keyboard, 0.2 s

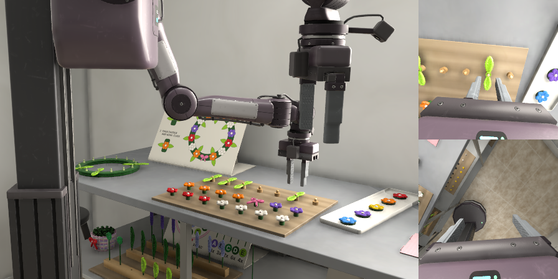R 166 104 660, 0 100 0, 8 0 -100, 110. L 269 365 1283, 0 100 0, 79 0 -62, 32. Base. Camera 434, 0 18 98, 100 -1 0

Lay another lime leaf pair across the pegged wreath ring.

L> f9
